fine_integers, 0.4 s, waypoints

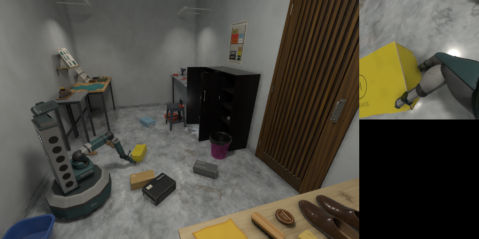R 675 70 60, 66 59 -47, 14 -70 -70, 96, tips 29 -20 120, 21 93 128, 4 100 125. Base. Camera -291 -1582 1460, 69 60 -41, 65 -76 0
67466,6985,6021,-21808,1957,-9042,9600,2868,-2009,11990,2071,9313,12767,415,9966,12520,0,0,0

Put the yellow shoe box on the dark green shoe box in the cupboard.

66910,7064,5520,-22223,1122,-8704,9600,1922,-1339,12321,2072,10554,12410,415,10681,12483,2,0,3
